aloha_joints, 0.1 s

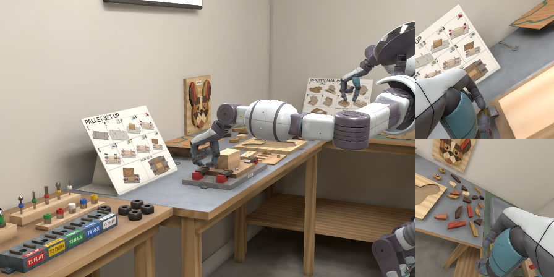R joints -26 98 87 135 81 -83 53, 569 -332 224, -1 0 -100, 100 -1 -1, 14, tips 22 34 153, 23 82 155, 8 55 93. L joints 143 102 -104 95 80 -54 10, 599 786 53, 4 2 -100, -96 -26 -5, 6, tips 24 -39 133, 27 -75 136, 9 -55 78. Torso joints 287. Base. Camera -806 2355 555, 65 -74 -18, -75 -66 -1
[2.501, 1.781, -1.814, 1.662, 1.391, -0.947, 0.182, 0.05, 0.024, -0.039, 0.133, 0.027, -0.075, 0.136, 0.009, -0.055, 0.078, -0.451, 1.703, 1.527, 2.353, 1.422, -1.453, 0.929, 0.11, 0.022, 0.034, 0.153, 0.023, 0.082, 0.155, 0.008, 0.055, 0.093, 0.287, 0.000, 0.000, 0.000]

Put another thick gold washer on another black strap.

[2.498, 1.782, -1.817, 1.662, 1.390, -0.941, 0.183, 0.00, 0.025, -0.045, 0.131, 0.028, -0.069, 0.133, 0.009, -0.056, 0.078, -0.451, 1.702, 1.527, 2.353, 1.422, -1.453, 0.929, 0.12, 0.022, 0.034, 0.153, 0.023, 0.082, 0.154, 0.008, 0.055, 0.092, 0.287, 0.000, 0.000, 0.000]
